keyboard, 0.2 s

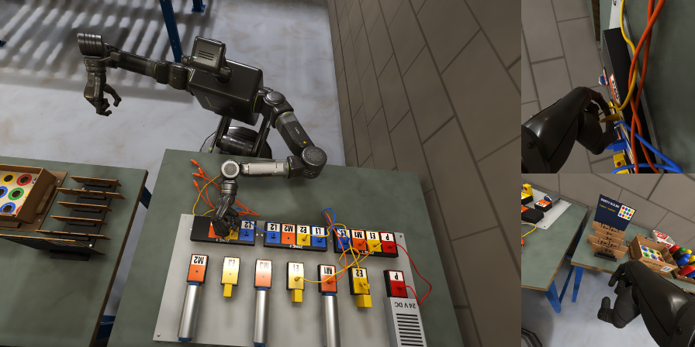R -496 757 655, 24 97 -9, -33 0 -94, 12, tips 18 27 106, 17 66 108, 7 43 74, -10 40 66, -21 39 59. L -31 866 222, 52 48 -70, 77 8 63, 2, tips 19 -33 107, 20 -56 110, 7 -45 63, -10 -43 56, -22 -42 51. Base. Camera 1742, 7 88 47, 100 -8 0

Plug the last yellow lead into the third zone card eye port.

L> x2 thumb -1 6 2 index -1 -7 2 middle 0 1 5 ring 0 0 3
